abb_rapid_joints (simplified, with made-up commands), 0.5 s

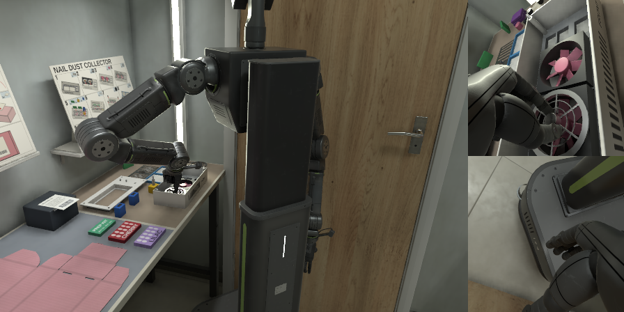R joints 2 22 -120 38 -30 -18 27, 0 -291 474, 29 -49 -82, -41 71 -57, 81, tips 13 -10 103, 18 89 104, 3 90 105, -11 90 102, -24 88 86. L joints -2 65 -67 134 -19 -63 77, 253 203 802, 0 7 -100, -98 19 1, 4, tips 12 -28 105, 14 -51 106, 6 -38 53, -9 -36 47, -18 -35 43. Torso joints 791. Base. Camera -882 588 1400, 81 -46 -36, -48 -88 2
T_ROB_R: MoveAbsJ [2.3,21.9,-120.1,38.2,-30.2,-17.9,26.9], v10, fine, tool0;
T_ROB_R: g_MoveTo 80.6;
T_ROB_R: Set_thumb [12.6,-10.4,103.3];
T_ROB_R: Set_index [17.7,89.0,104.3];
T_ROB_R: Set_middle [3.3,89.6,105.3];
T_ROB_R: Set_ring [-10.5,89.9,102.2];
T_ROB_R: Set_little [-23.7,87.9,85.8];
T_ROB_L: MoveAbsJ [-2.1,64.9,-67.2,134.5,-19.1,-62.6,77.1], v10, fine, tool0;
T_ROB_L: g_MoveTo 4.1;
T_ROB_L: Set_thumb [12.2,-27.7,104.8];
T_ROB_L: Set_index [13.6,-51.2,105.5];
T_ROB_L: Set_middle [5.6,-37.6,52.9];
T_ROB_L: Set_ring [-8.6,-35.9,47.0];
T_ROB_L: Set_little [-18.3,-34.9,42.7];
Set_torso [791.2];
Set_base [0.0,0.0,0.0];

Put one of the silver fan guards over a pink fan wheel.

T_ROB_R: Set_thumb [12.5,-10.3,103.3];
T_ROB_L: MoveAbsJ [-3.2,67.0,-66.4,133.1,-20.1,-56.2,81.4], v20, fine, tool0;
T_ROB_L: g_MoveTo 0.0;
T_ROB_L: Set_thumb [14.2,-37.7,101.8];
T_ROB_L: Set_index [14.2,-42.0,102.0];
T_ROB_L: Set_middle [5.6,-37.7,52.8];
T_ROB_L: Set_ring [-8.7,-36.2,46.9];
T_ROB_L: Set_little [-18.0,-34.9,42.6];
